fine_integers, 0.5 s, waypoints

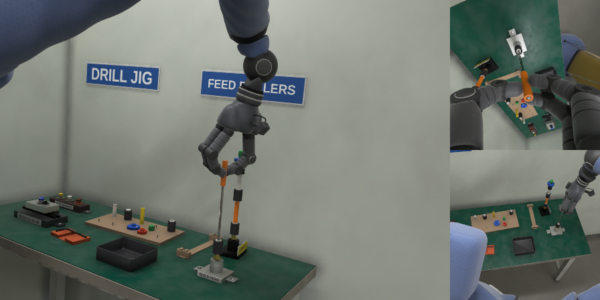R 670 -158 249, -17 19 -97, -97 -19 14, 3, tips 0 -14 159, 15 13 160, -15 9 159. Camera 221 -1060 441, 44 89 -13, 90 -43 9
67030,-15801,24894,-23673,19753,3982,255,0,-1375,15878,1517,1329,16025,-1517,930,15916

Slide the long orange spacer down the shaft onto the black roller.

66997,-15735,20977,-22286,18797,8082,0,0,-1182,15790,1517,945,15837,-1517,917,15905
